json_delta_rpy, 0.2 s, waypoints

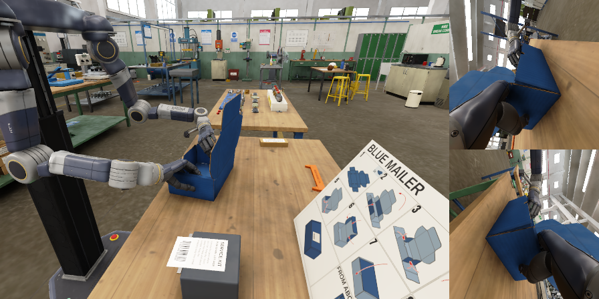R 501 -106 845, 66 18 -73, 11 94 33, 3, tips 9 33 123, 23 49 124, 5 52 124, -12 56 122, -28 60 112. L 536 128 843, 58 -37 -73, 15 92 -35, 11, tips 10 -34 121, 20 -58 125, 5 -61 123, -13 -62 123, -28 -65 110. Base. Camera 681 -726 1262, -10 91 -41, 99 11 0

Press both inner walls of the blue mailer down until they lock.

{"right": {"position": {"x": 3.0, "y": -4.1, "z": -19.0}, "rotation": {"roll": 2.4, "pitch": 0.6, "yaw": -1.5}, "grip": 0.00, "thumb": {"thumb_x": 8.9, "thumb_y": 30.5, "thumb_z": -13.1}, "index": {"index_x": -4.3, "index_y": -13.3, "index_z": -7.0}, "middle": {"middle_x": -0.3, "middle_y": -7.5, "middle_z": -3.4}, "ring": {"ring_x": 0.8, "ring_y": -5.2, "ring_z": -1.9}, "little": {"little_x": 0.8, "little_y": -11.4, "little_z": -3.2}}, "left": {"position": {"x": 3.2, "y": 1.9, "z": -17.3}, "rotation": {"roll": -1.0, "pitch": 1.1, "yaw": 0.8}, "grip": 0.00, "thumb": {"thumb_x": 8.3, "thumb_y": -23.8, "thumb_z": -8.9}, "index": {"index_x": 0.0, "index_y": 14.9, "index_z": -6.0}, "middle": {"middle_x": 0.0, "middle_y": 3.0, "middle_z": -1.0}, "ring": {"ring_x": 1.1, "ring_y": 8.3, "ring_z": -3.1}, "little": {"little_x": 0.1, "little_y": 5.6, "little_z": -1.0}}, "base": {"forward": 0.2, "left": -0.2, "turn_left": 0.0}}
